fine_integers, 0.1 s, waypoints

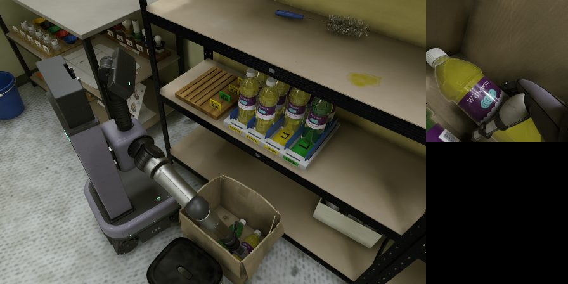R 291 -543 51, 14 16 -98, 26 -96 -12, 81, tips 13 -10 104, 18 88 105, 3 88 106, -11 89 103. Base. Camera -167 -947 1521, 39 55 -74, 82 -58 0
29120,-54326,5078,-29686,-3869,-2367,8060,1308,-971,10351,1789,8788,10452,332,8829,10579,-1099,8901,10253,0,0,0

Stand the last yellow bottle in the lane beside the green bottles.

29183,-54287,4788,-29466,-4022,-1587,8060,1308,-771,10451,1778,8730,10468,332,8629,10579,-1099,8701,10253,16,43,-13
